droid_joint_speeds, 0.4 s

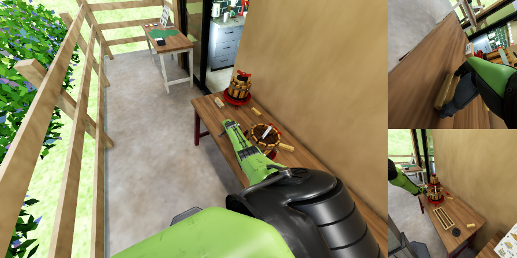R joints 25 25 41 -29 -3, 555 -494 25, -6 -41 -91, 99 -15 0, 62, tips 15 -7 124, 15 98 126, 6 43 69, -10 40 61. Torso joints 838. Base. Head -23 53. Camera 118 -29 806, 56 -24 -80, -39 -92 0

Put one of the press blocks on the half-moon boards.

[-0.08, 0.02, 0.22, -0.14, 0.03, 0.51, 0.000, 0.000, 0.000, 0.000, 0.000, 0.000, 0.000, 0.000, -0.006, 0.000, 0.003, -0.008, 0.000, 0.000, 0.000, 0.000, 0.00, 0.00]
